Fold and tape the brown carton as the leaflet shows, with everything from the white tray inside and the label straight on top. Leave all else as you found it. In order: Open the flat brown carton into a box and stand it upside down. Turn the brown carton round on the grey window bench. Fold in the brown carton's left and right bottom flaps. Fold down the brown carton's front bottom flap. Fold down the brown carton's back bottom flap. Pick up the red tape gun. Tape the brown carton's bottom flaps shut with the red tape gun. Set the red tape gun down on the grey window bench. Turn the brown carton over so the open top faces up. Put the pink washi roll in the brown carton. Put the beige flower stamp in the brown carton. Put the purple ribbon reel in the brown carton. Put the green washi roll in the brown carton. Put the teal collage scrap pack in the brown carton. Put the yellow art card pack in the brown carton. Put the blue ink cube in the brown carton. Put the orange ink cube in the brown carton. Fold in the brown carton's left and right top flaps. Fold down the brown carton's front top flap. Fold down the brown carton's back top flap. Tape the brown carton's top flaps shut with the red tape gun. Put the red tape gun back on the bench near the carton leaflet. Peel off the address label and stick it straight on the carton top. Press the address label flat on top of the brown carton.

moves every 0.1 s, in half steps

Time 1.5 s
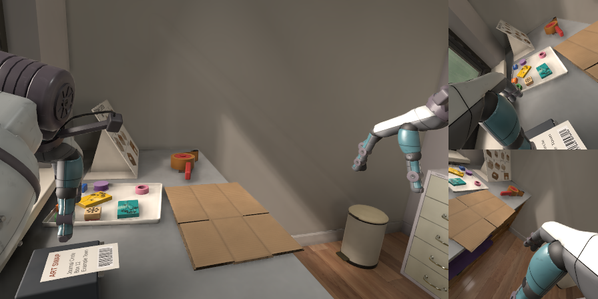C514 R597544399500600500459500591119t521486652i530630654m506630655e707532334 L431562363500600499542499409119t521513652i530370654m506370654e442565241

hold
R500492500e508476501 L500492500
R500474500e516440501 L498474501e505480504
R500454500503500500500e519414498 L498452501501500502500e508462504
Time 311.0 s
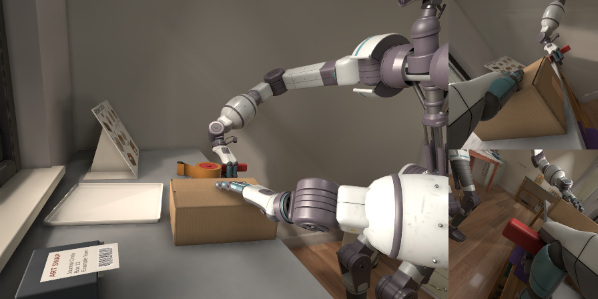C514 R512607530507599485533484407026t515494653i528538606m508544592e567495615 L520589408474590534554543428033t568371592i537323620m506311626e647533326

Ri500501496m500502496
Ri500501496m500502496
Ri500501496m500502497 Li500504504
Ri500501496 Lm500508509
Ri500501496m500501500
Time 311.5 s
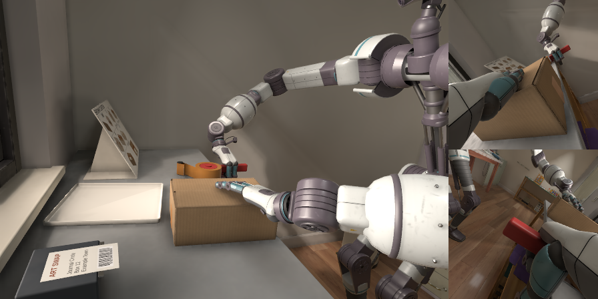C514 R512607530507599485533484407028t515494653i528539600m508546588e567496615 L520589408474590534554543428033t568371592i537323620m506310626e647533326

Ri501501496m500499502
Ri501502497
Ri500501496 Lm500508508
Ri500501496m500501498
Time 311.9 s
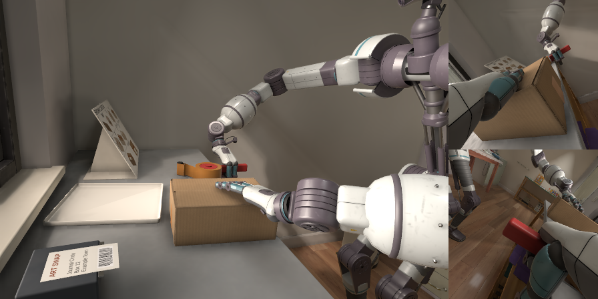C514 R512607530507599485533484407028t515494653i529541595m508545591e567495615 L520589407474590534554543428034t568371592i538323619m506310626e647533326

Ri499501495m500502496
Ri499501496m500502496
Ri500502496m500502496
Ri500502497
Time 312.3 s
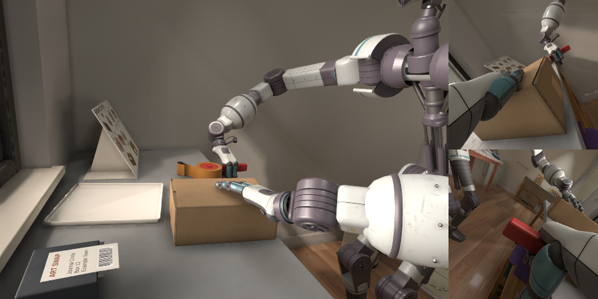C514 R512607530507599485533484407030t515494653i528543589m508546587e567495615 L520589408474590534554543428034t568371592i538323619m506310626e647533326

R499500498m500501498
Rm500501500
Rm500500502
Rm500499504
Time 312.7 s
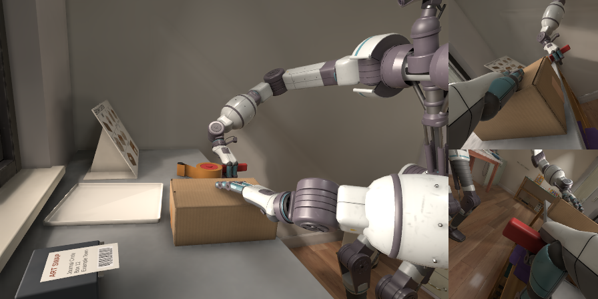C514 R512607530507599485533484407031t515494653i528544588m508546589e567495615 L520589407474590534554543428034t568371592i538323619m506310626e647533326

hold
Rt494501499m500500499
Ri501502498m500500497
Ri502502497m500499491
Rt498500500m500499491
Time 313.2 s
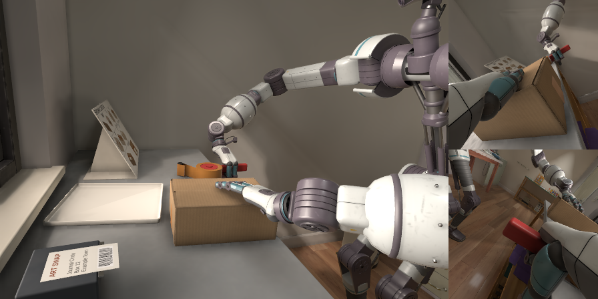C514 R512607530507599485533484407030t509495652i529546587m508545586e567495615 L520589407474590534554543428034t568371592i538323619m506310626e647533326

Rt499500500m499500491
Rm499501494 Lm500508509
Rm499503497
Rm500505500
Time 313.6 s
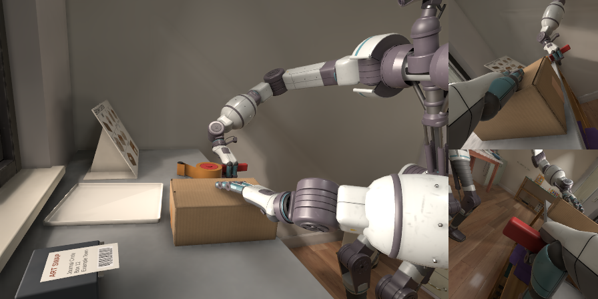C514 R512607530507599485533484407030t508495652i530545586m507546579e567495615 L520589407474590534554543428034t568371592i538323619m506310626e647533326

hold
Rt495501499m501503501 Lm500508508
Rm501503501
Rm502504502
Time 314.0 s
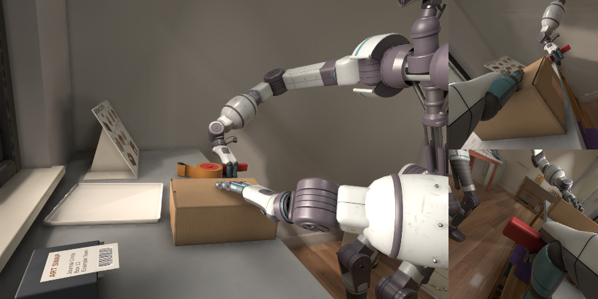C514 R512607530507599485533484407031t504496651i530546587m507549580e567495615 L520589407474590534555543428034t568371592i538323619m506310626e647533326

Rt498500500m501505502 Lm500508508
Rt499500500m501505501 Lt499500500
Rm500505500
Rt500501500i499501495m499504499
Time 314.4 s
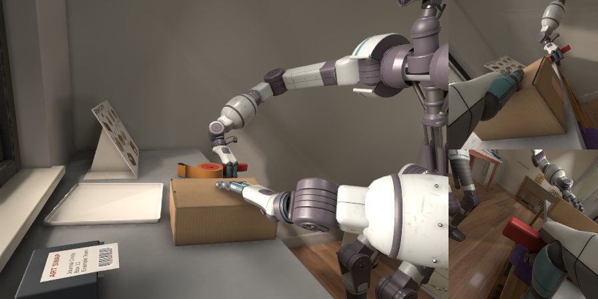C514 R512607530506599486533484407032t503496651i530547587m508551581e567495615 L520589407474590534554543428033t568370591i538323619m506310625e647533326

Ri498501494m498502498 Lt499500501
Ri497500493m498501498
Ri498500493m499500498 Lm500508509
Ri500501494m501500498
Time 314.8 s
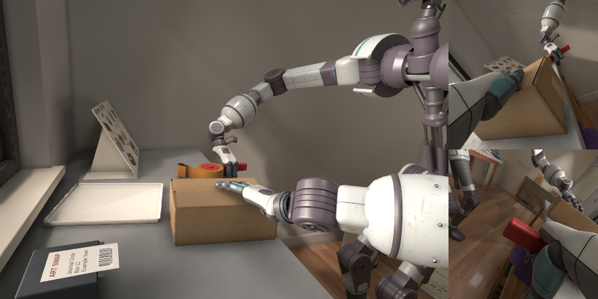C514 R512607530506599485533484407031t503497651i527547583m506550579e567495615 L520589407474590534554543428033t568370591i538323619m506310625e647533326

Ri502501496m502500500 Lt499501502
Lm500509509
hold
hold
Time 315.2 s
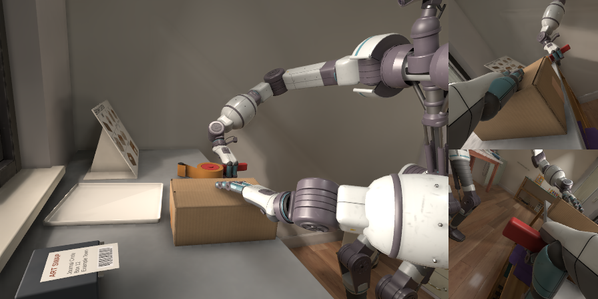C514 R512607530506599485533484407030t503497651i529546583m508549579e568495615 L520589407474590534555543428033t568371592i538323619m506310626e647533326

R497456500e510476513
R499412498e518460524
R500392493496500498500e522456526
R506398488489502496500
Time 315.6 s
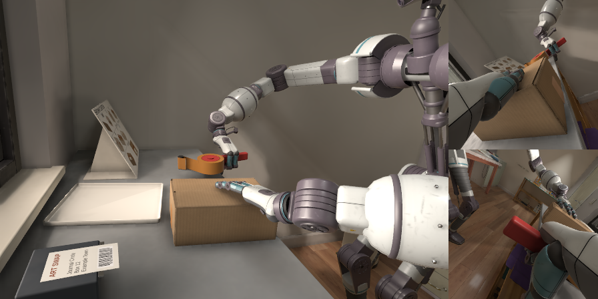C514 R512593530507599485533483407030t503497651i529546583m508549580e570489619 L520589408474590534554543428034t568371592i538323619m506311626e647534326

R506410478481504492500
R512426470476506488500
R516440462469506486500 Lt499500501
R520444460465508487500
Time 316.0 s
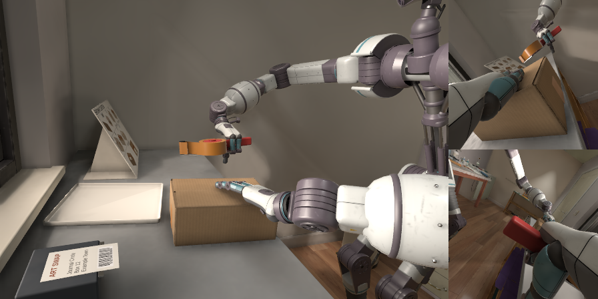C514 R515576523514594469527466410030t503497651i529546583m508549580e575487622 L520589407474590534554543428034t568371592i538323619m506311626e647533326

R520448457463508485500 Li500503504
R518450458465508487500
R514462466471506489500
R511476479481504495500e512518506
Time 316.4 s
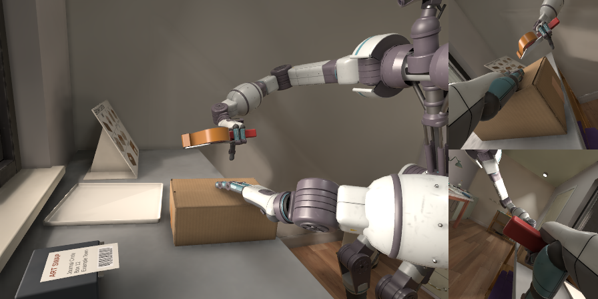C514 R520566514521583448518445419030t503497651i529546583m508549580e577489624 L520589407474590534554543428034t568371592i538322619m506310626e647533326

R507484482485504497500e518532507
R506486485488504497500e520538507 Li499503503m499508509
R505484486488504497500e519538505
R505484486488502497500e518536504
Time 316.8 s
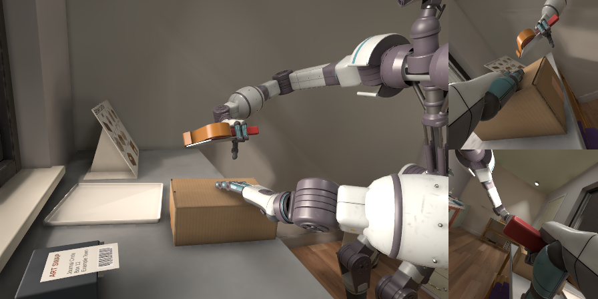C514 R522562511523577441514437423030t503497651i529546583m508549580e580496625 L520589407474590534554543428034t568371592i537322619m506310626e647533326

R506482485486502495500e521540504 Li500503504
R507480482486504495500e522542503 Lt499500500
R508482481485504497500e524546502 Lt497500500
R507480482486504498500e526544501 Li500504504
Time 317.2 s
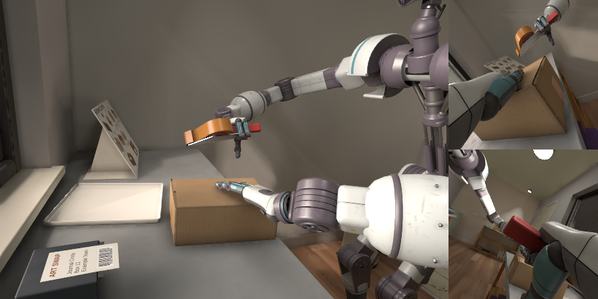C514 R524557507526570434509430429030t503497651i529546583m508549579e585505625 L520589407474590534554543428033t567370591i538322619m506310626e647533325

R506482485486504498500e524544499 Lt497499501m500509509
R507476480484504495500e528552496
R511472474480506493500e532568493
R512466470477506493500e537576489 Lt500501501
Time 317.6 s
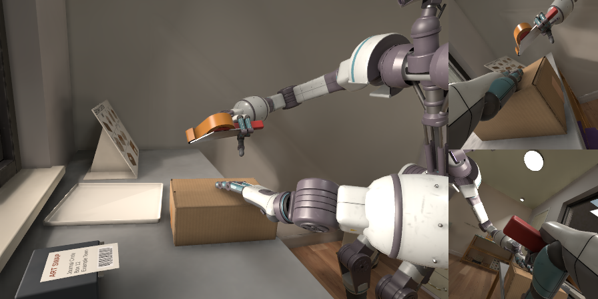C514 R526552502527561425503422437030t503497651i529546583m508549579e590516624 L520589407474590534554543428032t566369591i538323619m506310626e647533326

R516462465473508491500e544588481 Lt502502502
R517454459469508489500e550604469
R521452456466508488500e556616457
R522448453465510487500e558616448 Lt502502501
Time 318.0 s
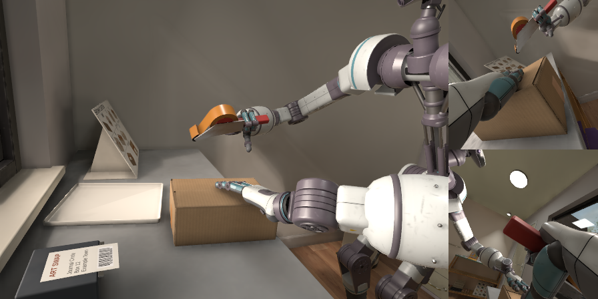C514 R530542494528541413492411455030t503497651i529546583m508548579e600537619 L519589407474590534554543428033t567370592i538323619m507310626e647534326

R523448452465510487500e560616437
R523450452465508487500e562620420
R523450452465508487500e564622403 Lt501501501i499503504
R522450450465510487500e566620389 Lm499508509
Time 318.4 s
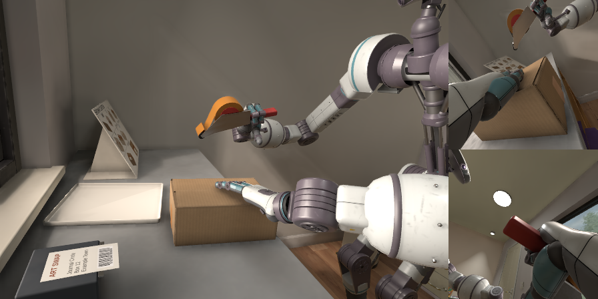C514 R535531484525515404479404479030t503497651i529546583m508548579e613561603 L519589407474590534555543428034t567371592i538323619m507310626e647533326

R523450447466510488500e565612377
R522452443467508487500e562600367 Lt500500501i499503503m498509509
R514456433475506487500e549584364 Li499504504
R504464424482506483500e534568368 Li499503503
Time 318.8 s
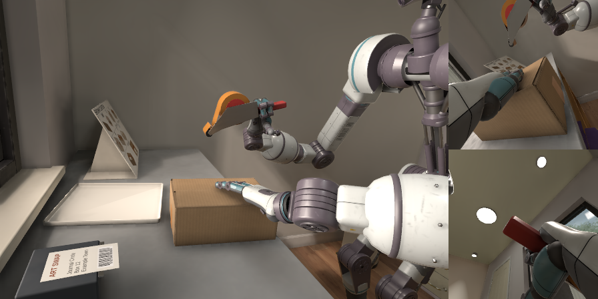C514 R540520472520491402467406503030t503497651i530546583m508548579e626582576 L520589407474590534554543428033t566370592i538323619m506311626e647533326

R495470411491504482500e519552374
R486476403498502481500e502538388
R480478395504502482500
R477482391505502481500 Li499504504
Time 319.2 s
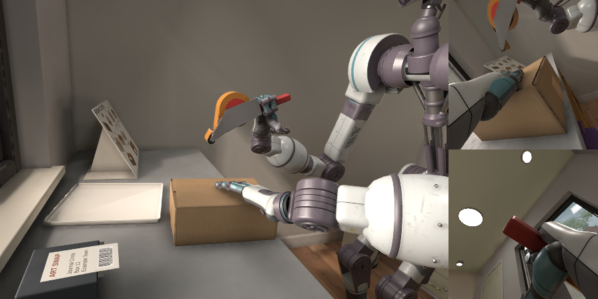C514 R538514452516484403453412507030t503497651i530546583m508548579e628591553 L520589407474590534554543428033t566370592i537322619m506310625e647533326

R479484390507502480500
R479486390508502481500e441492479
R477484391508502481500e431486485
R472486395510500480500e422482487 Li500504505
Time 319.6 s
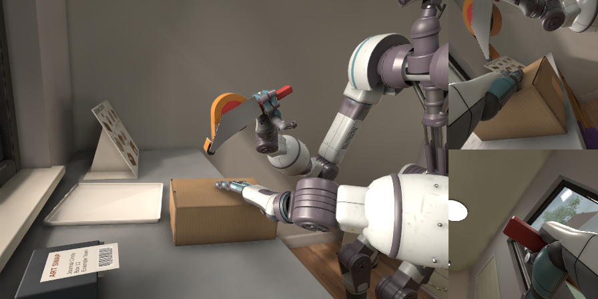C514 R534511432514484402441419505030t503497651i530546583m508548579e617590546 L520589408474590534554543428033t566370592i537323619m506310625e647533326

R462488405509500478500e412476494 Lm500509510
R449490421509502478500
R428494439512502476500
R410498455512502473500
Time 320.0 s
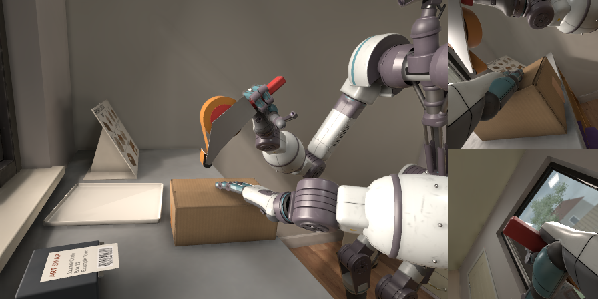C514 R523508412511486402426433501030t503497651i530546583m508548579e598584544 L520589407474590534554543428033t566370592i538323619m506310626e647533326

R396500469511502471500
R389502474511502471500 L500520497
R388500475511500471500
R387500478514500472500
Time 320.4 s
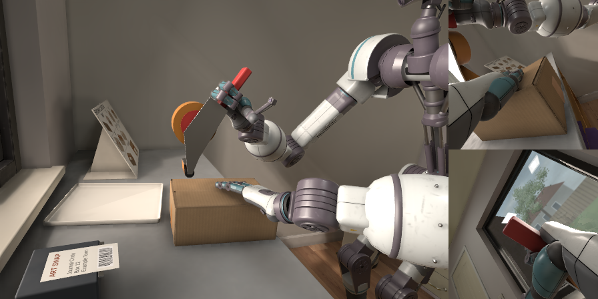C514 R502507406509488401413451498030t503497651i530546583m508548579e574569548 L520589407474590534554543428033t566370592i538323619m506310626e647533326

R386502479514502472500
R384500481514502472500e382364533
R411502485511502479500e410386527
R452500499508504491500
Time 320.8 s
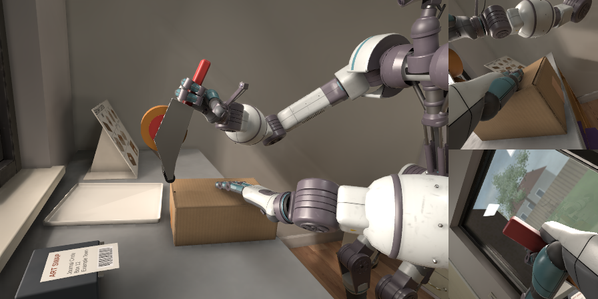C514 R481506401508491401405470495030t503497651i529546583m508549579e553547551 L520589407474590534554543428033t567370592i538323619m507310626e647533326

R484508505
hold
Lm499509509
hold
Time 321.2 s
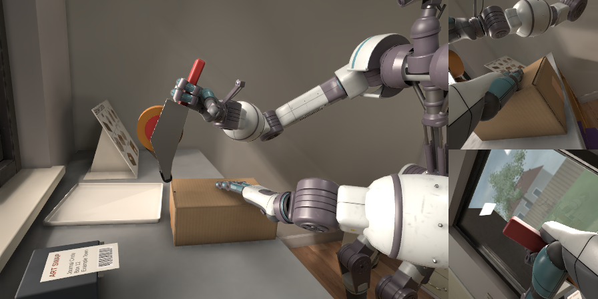C514 R479506401507493400404471496030t503497651i529546583m508549579e551545553 L520589407474590534555543428033t566370592i538323619m506310626e647533326

R496502501504500502500
R496504501
hold
hold
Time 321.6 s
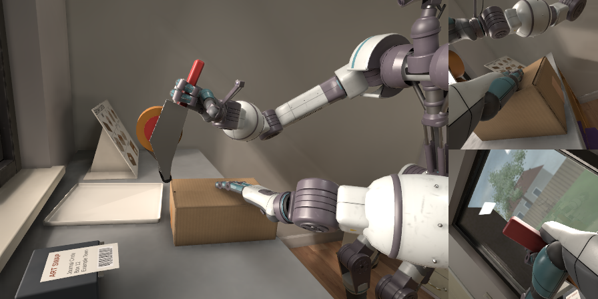C514 R479507402507494400404471495030t503497651i529546583m508549579e551544553 L520589407474590534554543428033t566370592i538323619m506310626e647533326

R496500498502500503500
hold
R493506498503500500500
R474530492504500492500e489488496
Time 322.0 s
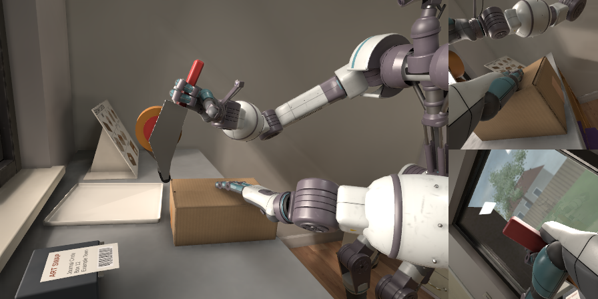C514 R479507401507494400404471495030t503497651i529546583m508549579e551544553 L520589407474590534554543428033t566370592i538323619m506310626e647533326

R455554487506500485500e483480488
R451564485507500482500e480478487
R457560487505500484500e483478491
R468556492506500485500e485480494 Li499505505
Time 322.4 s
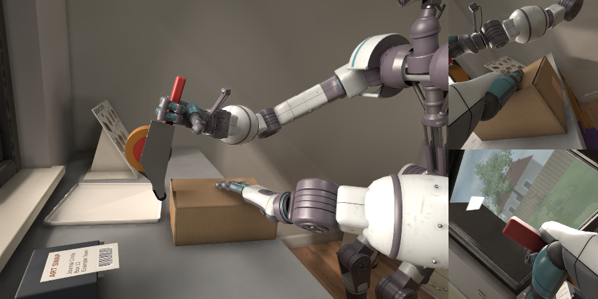C514 R470519399506496400402484494030t503497651i529546583m508549579e548542550 L520589407474590534554543428033t567370592i538323619m506310626e647534326

R479546496506502488500e486476501
R490538497507502487500e478460514
R499530498508500484500e468438524
R510514500509500478500e453404534
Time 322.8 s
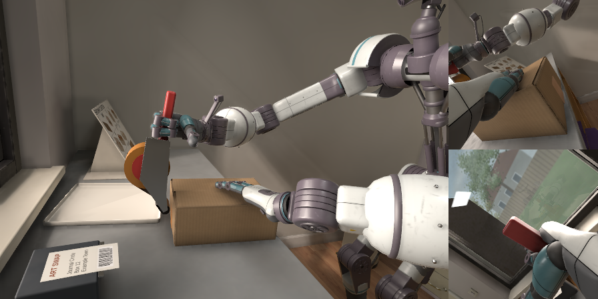C514 R467527398506498400400495494030t503497651i529546583m508549579e545536551 L520589408474590534554543428033t567370592i537323619m506310626e647533326

R515510503509500475500e450386536
R509506505508500484500e464410525
R502504503507500492500e481450512
Re488472504
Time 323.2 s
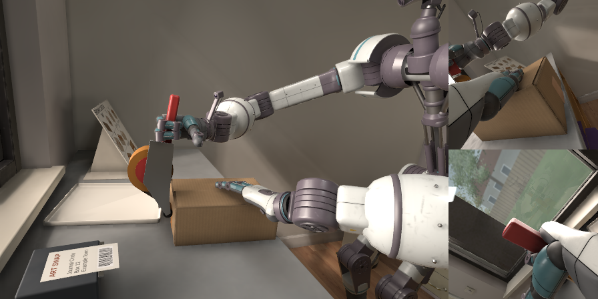C514 R469529399506500400400506494030t503497651i529546582m507550581e539523555 L520589408474590534554543428033t567370592i537323619m506310626e647533326

Rt495501499i501505501e490474503 Li500504505
Ri502506502m500500498e490474503
Rm500499497e490474503
R503500498i502506502m501499495e490472503
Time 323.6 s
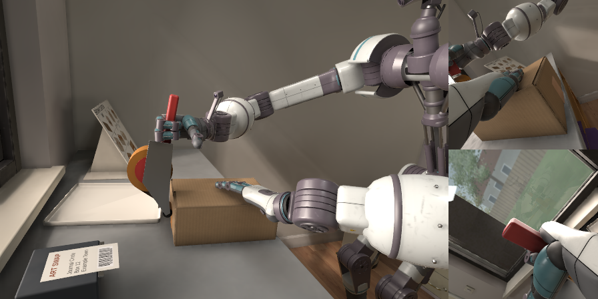C514 R469529399506500400400505494031t498498650i529547585m507551582e539523555 L520589407474590534554543428033t567370592i538323619m506310626e647534326

R507490500502502496500m501498494e486464505
R510482500502502496500m501499494e483454511
R516478501502502499500e483450513
R518476501503502500500e485452514
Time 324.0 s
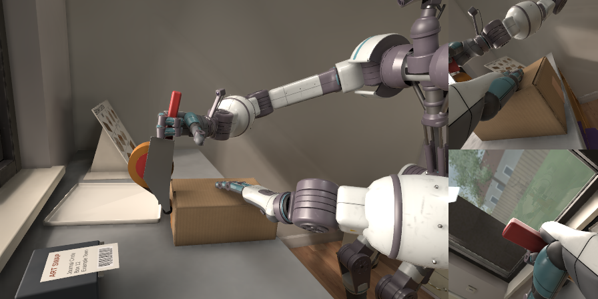C514 R471526400506499400400503494031t498498650i530547585m508551582e539521557 L520589407474590534554543428033t567370592i538323619m506310626e647534326

R524476502501502502500e490466513
R528480501501502504500e495480514
R532484503500502507500e501494514 Li499505505
R534484504499500508500e507504512
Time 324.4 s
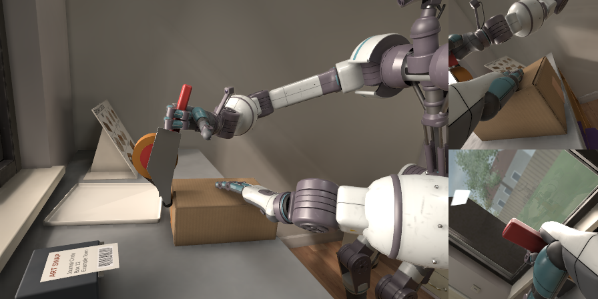C514 R475522400506499400400496494031t498498650i530547585m508551582e540523559 L520589407474590534554543428033t567370592i538323619m506310626e647534326

R536488505499502511500e513516513
R539490505497502512500e516524511
R542496503497502515500e519532508
R541498504495502516500e525540506
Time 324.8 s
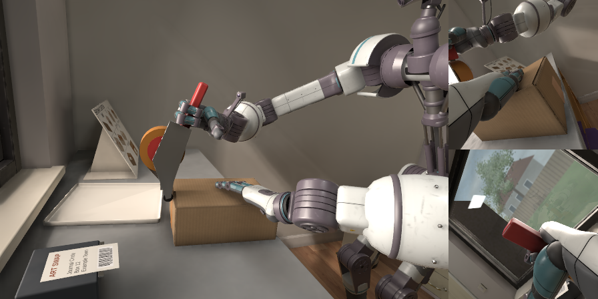C514 R483519402507497400402479494031t498498650i530547585m508551582e546533561 L520589408474590534554543428033t567370592i538323619m506311626e647533326

R542504506495502516500e531546504
R540506507495502516500e537552502
R540510507495502516500e540556500
R539512508493500518500e539550498
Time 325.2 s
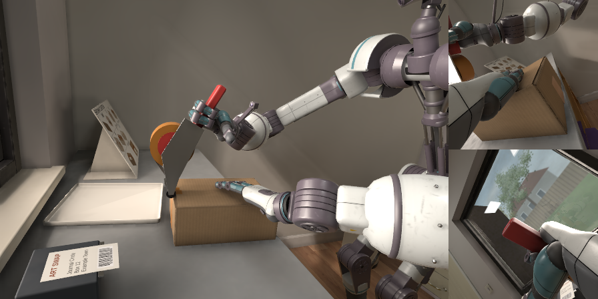C514 R492520404507494400407463495031t498498650i530548586m508551581e555546561 L520589408474590534554543428033t567370592i538323619m506310626e647533326

R536514508495500519500e532538503
R536514508496502518500e528530504
R535518509497502515500e522522509
R536514508495500514500e516512511
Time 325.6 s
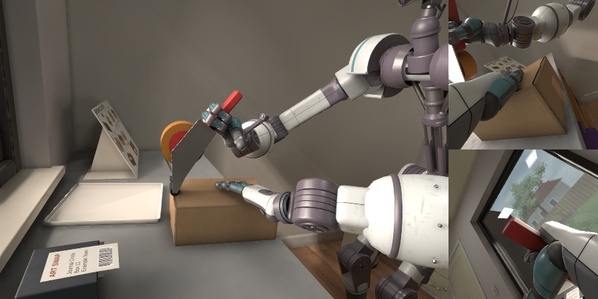C514 R500522406508492401414449497031t498498650i530548586m508551581e560551562 L520589408474590534554543428033t566370592i537323619m506310626e647533326

R536512508497500510500e514508512 Li500504505
R536510508496500505500e515510513 Lm499509510
R535508509498500504500e518512514
R536508508e520516513
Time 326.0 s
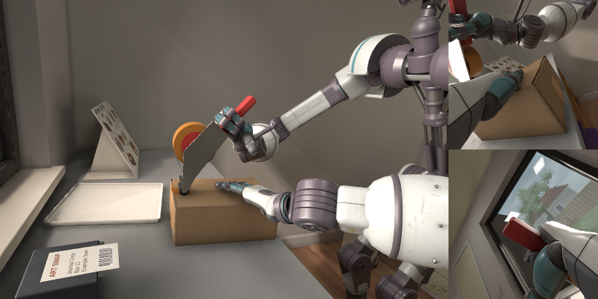C514 R508523407509491401418443498031t498498650i530548586m508551580e563553565 L520590407474590534554543428034t566370592i538322619m506310625e647533326

R536504508500500500500e521514514 Lt501500500i500505506
R537506509 Lm499509509
R536506508498500501500 Li500505505
R533508507 Lt499500500i500505505
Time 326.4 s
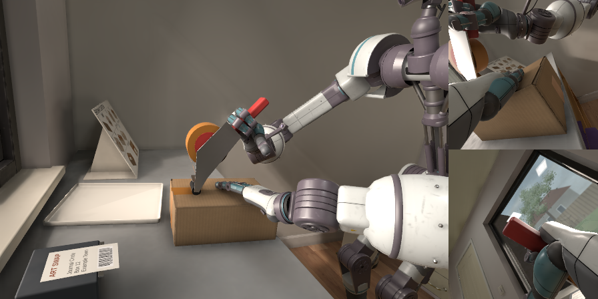C514 R517524410509491401419441498031t498498650i531548586m508551580e567556568 L520589407473590534554543428034t567370592i537322619m506310626e647533326

R521504504 Lt499500500i500504504m499509510
Li500505505
Lt499499500
Lt499499500i500505506m499509509
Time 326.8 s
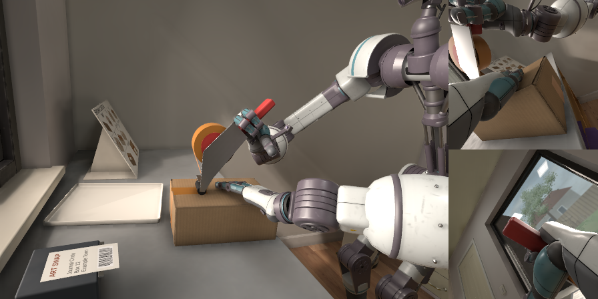C514 R520524410509491401420440498031t498498650i531548586m508551580e569557569 L520589407474590534554543428033t567370592i537323619m506310626e647533326

L499514498t500501500m499508509
L495490504t498500500
L489466506491500492500t501501500m499509509
L492458493488500491500t502500500m500509509
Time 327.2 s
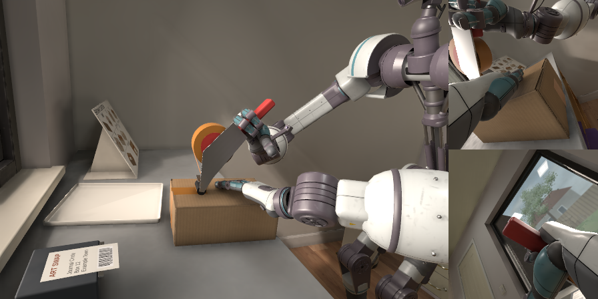C514 R520524410509491401420440498031t498498650i531548586m508551580e569557569 L519586408475591533555541428029t567370592i537327624m506316632e646531325

L498460471487500490500t502500500i500498497m500503502
L511470449487500490500t504501500i500496495m501494493e501450474
L517478437486500488500m501491491
L518484431486500488500m500493492
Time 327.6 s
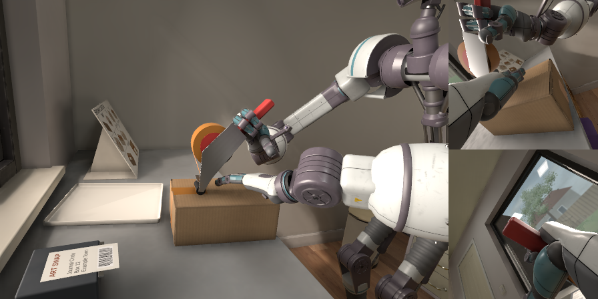C514 R520524410509491401420440498031t498498650i531548586m508551580e569557569 L521580399481595524558530424032t572372592i538324620m506314629e646521320

L516488435487500490500i500499499
L514504446488500491500t501500500
L511520461491500492500m500499499
L504536479494500495500t501500500
